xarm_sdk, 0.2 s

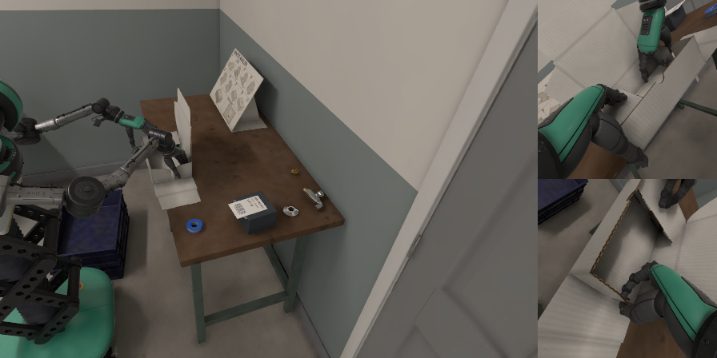R 598 60 907, 26 -29 -92, 15 95 -26, 41, tips 15 39 123, 23 50 119, 0 140 112, -14 120 116, -27 106 100. L 498 271 940, 32 -14 -94, -85 40 -35, 96, tips 15 14 122, 21 -104 125, 4 -109 124, -12 -109 121, -28 -105 102. Base. Camera 489 -1038 1771, 32 71 -63, 93 -35 8
right.set_servo_cartesian([597.8, 60.2, 906.9, -164.0, 16.9, 175.9])
right.set_gripper_position(363)
right.move_thumb(15.5, 38.9, 122.7)
right.move_index(22.8, 49.7, 118.9)
right.move_middle(0.0, 140.1, 111.9)
right.move_ring(-13.6, 120.4, 116.0)
right.move_little(-26.8, 106.5, 100.4)
left.set_servo_cartesian([498.1, 271.1, 939.5, -159.5, 0.4, -115.0])
left.set_gripper_position(850)
left.move_thumb(15.2, 14.2, 122.3)
left.move_index(21.0, -104.1, 124.7)
left.move_middle(4.3, -109.0, 124.0)
left.move_ring(-12.2, -109.2, 120.6)
left.move_little(-27.9, -104.6, 102.0)
base.move(0.0, 0.0, 0.0)

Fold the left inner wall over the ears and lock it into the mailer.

right.set_servo_cartesian([598.1, 58.8, 902.6, -162.3, 16.4, 176.4])
right.set_gripper_position(227)
right.move_thumb(18.0, 53.9, 117.2)
right.move_index(20.2, 41.0, 114.1)
right.move_middle(3.1, 137.5, 114.7)
right.move_ring(-13.5, 119.6, 116.8)
right.move_little(-28.4, 106.8, 100.7)
left.set_servo_cartesian([496.4, 274.6, 935.5, -161.0, -0.1, -117.5])
left.move_thumb(15.2, 14.3, 122.3)
left.move_index(21.2, -108.0, 123.0)
left.move_middle(4.3, -104.6, 125.0)
left.move_ring(-11.8, -107.6, 121.0)
left.move_little(-28.6, -106.4, 100.8)
base.move(0.0, -0.1, 0.0)
